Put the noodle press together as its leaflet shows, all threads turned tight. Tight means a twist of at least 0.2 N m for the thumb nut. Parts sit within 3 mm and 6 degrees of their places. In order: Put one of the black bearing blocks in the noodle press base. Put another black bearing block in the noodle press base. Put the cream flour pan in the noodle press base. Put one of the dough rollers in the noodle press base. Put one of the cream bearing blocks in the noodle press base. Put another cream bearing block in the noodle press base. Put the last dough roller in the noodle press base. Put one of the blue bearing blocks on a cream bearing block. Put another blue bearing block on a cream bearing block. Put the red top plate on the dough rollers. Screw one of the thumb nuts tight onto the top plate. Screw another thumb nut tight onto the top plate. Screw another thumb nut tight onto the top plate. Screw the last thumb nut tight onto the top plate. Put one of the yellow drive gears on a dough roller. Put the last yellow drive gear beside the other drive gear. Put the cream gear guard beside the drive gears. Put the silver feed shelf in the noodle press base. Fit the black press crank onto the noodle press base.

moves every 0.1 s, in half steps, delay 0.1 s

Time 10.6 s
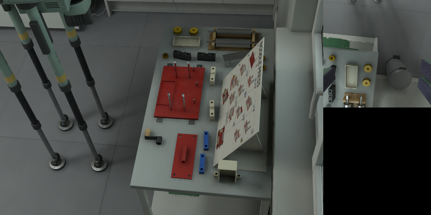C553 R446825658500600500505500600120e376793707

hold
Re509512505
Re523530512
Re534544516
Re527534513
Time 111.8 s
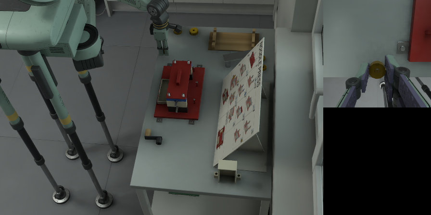C553 R460877608501600500485500401024e381817652

R515454460502442501500
R519444449499426502500
R522438443497416501500
R521438445498416499500e544438478
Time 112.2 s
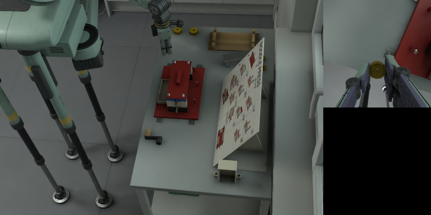C553 R463866598500600500533500406024e390803649

R522436443500416500500e552462485
R522440443500416500500e560486490
R522452443500414500500e561486488
R521466445500416500500e558484486
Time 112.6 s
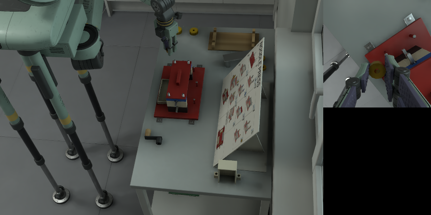C553 R468853586500600501583500444024e403797645

R518480451498424499500e556500489
R515492456498432499500e543494487
R512508470500454500500e526484487
R506518485500476500500e513492493
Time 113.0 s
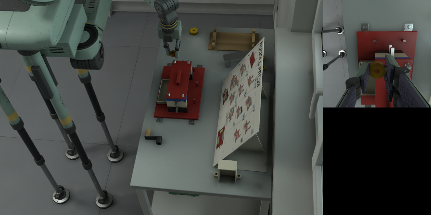C553 R472849576500600500600500490024e411795643

R503516495498490499500
hold
hold
hold
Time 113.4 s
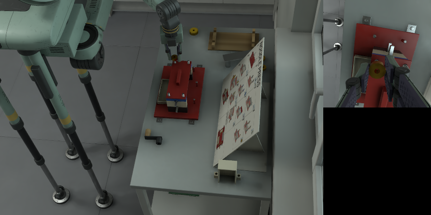C553 R473852574500600500600500502024e413795642

R499504502500486500500e505512503
R499508502500474500500e510526507
R500510500500468500500e505514503
R500510500500468500500e499496497
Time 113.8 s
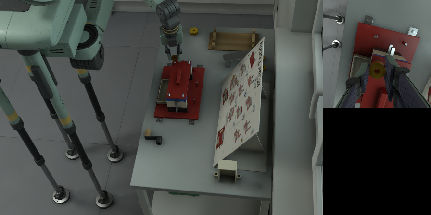C553 R472853575500600500599500514024e414798643

R500510500500468500500
R500510500500472500500
R500510500500484500500
R500508500500494500500
